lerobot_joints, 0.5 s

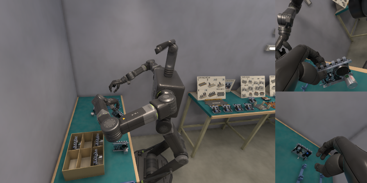R joints 60 81 -78 134 23 -45 67, 425 -267 1018, 33 7 -94, 92 20 34, 15, tips 15 32 124, 24 62 126, 7 62 125, -10 40 66, -22 40 59. L joints 73 30 -85 95 125 -63 -70, 349 -19 995, -15 -24 -96, 49 82 -28, 10, tips 15 -35 124, 23 -58 125, 5 -62 126, -10 -43 56, -22 -42 51. Torso joints 372. Base. Camera 179 865 1686, 1 -87 -50, -100 -5 8
{"right_j1.pos": 60.1, "right_j2.pos": 81.0, "right_j3.pos": -77.6, "right_j4.pos": 133.6, "right_j5.pos": 23.4, "right_j6.pos": -44.6, "right_j7.pos": 67.0, "right_grip.pos": 16, "right_thumb_x.pos": 14.9, "right_thumb_y.pos": 31.8, "right_thumb_z.pos": 124.5, "right_index_x.pos": 24.3, "right_index_y.pos": 62.3, "right_index_z.pos": 125.7, "right_middle_x.pos": 6.8, "right_middle_y.pos": 61.9, "right_middle_z.pos": 125.4, "right_ring_x.pos": -9.8, "right_ring_y.pos": 40.5, "right_ring_z.pos": 65.8, "right_little_x.pos": -21.6, "right_little_y.pos": 39.5, "right_little_z.pos": 59.3, "left_j1.pos": 73.4, "left_j2.pos": 30.1, "left_j3.pos": -84.8, "left_j4.pos": 94.6, "left_j5.pos": 124.7, "left_j6.pos": -62.7, "left_j7.pos": -70.4, "left_grip.pos": 10, "left_thumb_x.pos": 15.1, "left_thumb_y.pos": -35.0, "left_thumb_z.pos": 124.2, "left_index_x.pos": 23.5, "left_index_y.pos": -58.3, "left_index_z.pos": 125.4, "left_middle_x.pos": 4.8, "left_middle_y.pos": -61.7, "left_middle_z.pos": 125.6, "left_ring_x.pos": -9.8, "left_ring_y.pos": -43.0, "left_ring_z.pos": 55.7, "left_little_x.pos": -21.7, "left_little_y.pos": -41.6, "left_little_z.pos": 51.0, "t1.pos": 371.7, "forward.pos": 0.0, "left.pos": 0.0, "turn_left.pos": 0.0}

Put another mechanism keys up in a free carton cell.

{"right_j1.pos": 60.1, "right_j2.pos": 81.1, "right_j3.pos": -77.7, "right_j4.pos": 133.6, "right_j5.pos": 23.4, "right_j6.pos": -44.5, "right_j7.pos": 67.0, "right_grip.pos": 16, "right_thumb_x.pos": 14.8, "right_thumb_y.pos": 31.9, "right_thumb_z.pos": 124.5, "right_index_x.pos": 24.1, "right_index_y.pos": 63.0, "right_index_z.pos": 125.7, "right_middle_x.pos": 6.9, "right_middle_y.pos": 62.1, "right_middle_z.pos": 125.5, "right_ring_x.pos": -9.8, "right_ring_y.pos": 40.5, "right_ring_z.pos": 65.9, "right_little_x.pos": -21.4, "right_little_y.pos": 39.5, "right_little_z.pos": 59.4, "left_j1.pos": 73.5, "left_j2.pos": 45.7, "left_j3.pos": -86.1, "left_j4.pos": 103.8, "left_j5.pos": 121.3, "left_j6.pos": -48.7, "left_j7.pos": -58.5, "left_grip.pos": 0, "left_thumb_x.pos": 18.8, "left_thumb_y.pos": -58.1, "left_thumb_z.pos": 115.1, "left_index_x.pos": 21.6, "left_index_y.pos": -47.9, "left_index_z.pos": 121.5, "left_middle_x.pos": 5.0, "left_middle_y.pos": -47.4, "left_middle_z.pos": 118.1, "left_ring_x.pos": -9.9, "left_ring_y.pos": -43.3, "left_ring_z.pos": 55.5, "left_little_x.pos": -21.1, "left_little_y.pos": -40.7, "left_little_z.pos": 51.6, "t1.pos": 371.7, "forward.pos": 0.0, "left.pos": 0.0, "turn_left.pos": 0.0}
